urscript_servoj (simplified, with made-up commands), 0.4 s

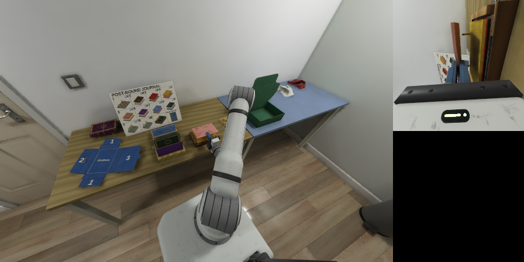R joints 44 60 135 141 100 80, 501 -229 85, 100 -9 -4, -4 -1 -100, 5. Torso joints 506. Base. Camera -5 114 758, 61 -31 -73, -45 -89 0
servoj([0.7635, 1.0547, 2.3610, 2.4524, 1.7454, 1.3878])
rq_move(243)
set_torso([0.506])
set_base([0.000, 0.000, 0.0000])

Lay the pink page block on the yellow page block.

servoj([0.7630, 1.0671, 2.3533, 2.4546, 1.7327, 1.3918])
rq_move(245)
